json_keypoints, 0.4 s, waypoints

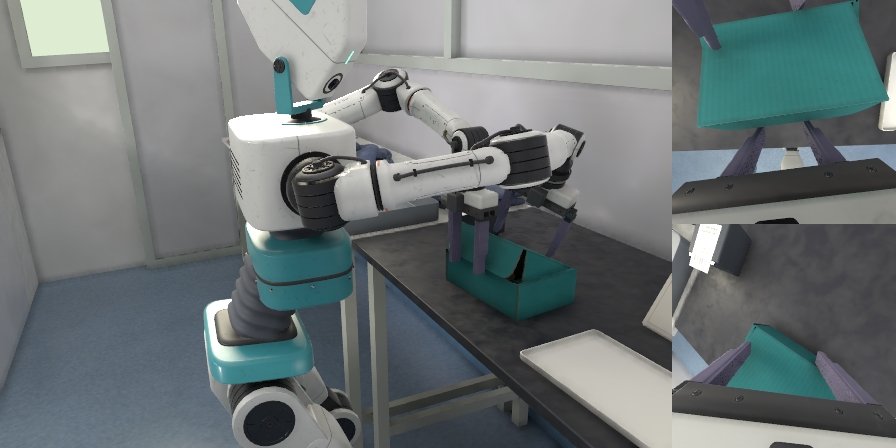R 557 -31 101, -6 37 -93, 51 -78 -35, 120. L 394 -72 90, -1 0 -100, 19 -98 0, 70. Base. Camera -151 -1085 575, 24 92 -32, 96 -27 -5
{"right": {"points": [564.8, -76.3, 212.0, 521.6, 23.5, 125.5, 593.3, -86.5, 76.4]}, "left": {"points": [395.1, -71.8, 210.0, 402.2, -115.8, 89.9, 385.6, -27.6, 90.2]}, "base": [0.0, 0.0, 0.000]}

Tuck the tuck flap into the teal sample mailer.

{"right": {"points": [562.6, -76.2, 203.7, 518.6, 24.0, 118.1, 588.7, -86.1, 67.6]}, "left": {"points": [414.7, -67.9, 219.4, 423.0, -112.1, 99.5, 406.1, -23.8, 99.4]}}
